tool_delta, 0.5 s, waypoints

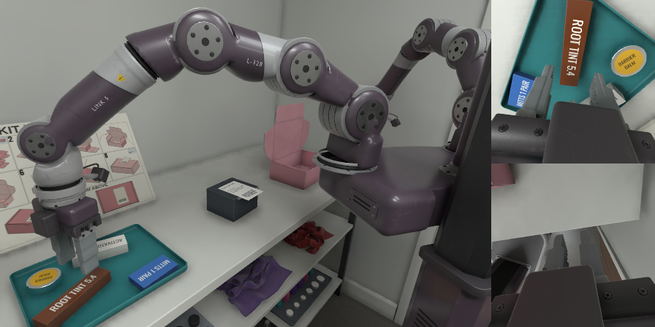R 514 300 1106, -10 99 9, 66 0 75, 20. L -290 338 400, 1 100 0, -92 1 38, 49. Base. Camera 423, 1 34 94, 100 -4 0

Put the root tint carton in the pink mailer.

R500499500 L521498557500501494500 B500500500
